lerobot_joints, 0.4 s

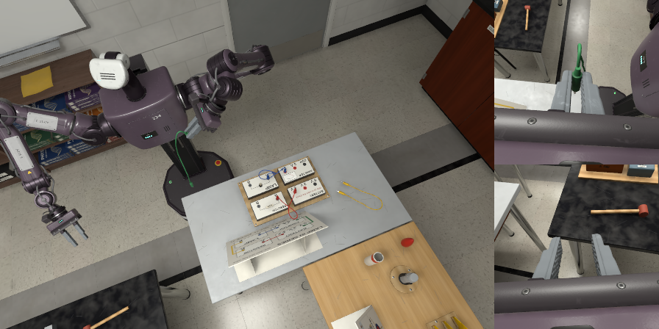R joints 14 138 -65 128 25 10 -78, 419 -459 283, 79 20 -57, 24 -97 -1, 36. L joints 148 63 -94 104 -73 69 -101, 360 130 625, 0 -76 -65, -100 0 0, 11. Torso joints 722. Base. Camera 928 176 1437, -42 9 -90, 38 92 -8
{"right_j1.pos": 14.5, "right_j2.pos": 137.8, "right_j3.pos": -65.0, "right_j4.pos": 128.0, "right_j5.pos": 25.0, "right_j6.pos": 10.2, "right_j7.pos": -78.3, "right_grip.pos": 33, "left_j1.pos": 148.4, "left_j2.pos": 63.2, "left_j3.pos": -94.0, "left_j4.pos": 103.8, "left_j5.pos": -72.9, "left_j6.pos": 68.6, "left_j7.pos": -101.2, "left_grip.pos": 10, "t1.pos": 721.6, "forward.pos": 0.0, "left.pos": 0.0, "turn_left.pos": 0.0}

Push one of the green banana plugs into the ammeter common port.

{"right_j1.pos": 14.5, "right_j2.pos": 137.6, "right_j3.pos": -65.5, "right_j4.pos": 127.5, "right_j5.pos": 25.3, "right_j6.pos": 10.7, "right_j7.pos": -78.4, "right_grip.pos": 33, "left_j1.pos": 148.1, "left_j2.pos": 63.0, "left_j3.pos": -93.4, "left_j4.pos": 104.1, "left_j5.pos": -72.2, "left_j6.pos": 68.3, "left_j7.pos": -99.9, "left_grip.pos": 0, "t1.pos": 721.6, "forward.pos": 4.3, "left.pos": 92.2, "turn_left.pos": 4.9}
